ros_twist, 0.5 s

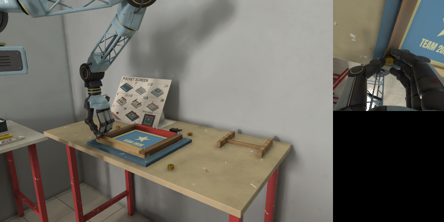R 429 153 68, 2 -3 -100, 58 -81 4, 19, tips 0 -19 175, 30 15 176, 0 23 179, -30 14 176. Camera 168 -948 433, 48 84 -25, 86 -50 -2

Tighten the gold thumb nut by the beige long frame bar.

twist: {linear: {x: 0.002, y: 0.001, z: 0.001}, angular: {x: 0.02, y: -0.02, z: -1.71}}
gripper: {position: 0.004}
thumb: {thumb_x: 0.000, thumb_y: -0.006, thumb_z: 0.001}
index: {index_x: 0.000, index_y: 0.002, index_z: 0.000}
middle: {middle_x: 0.000, middle_y: 0.005, middle_z: 0.001}
ring: {ring_x: 0.000, ring_y: 0.002, ring_z: 0.000}
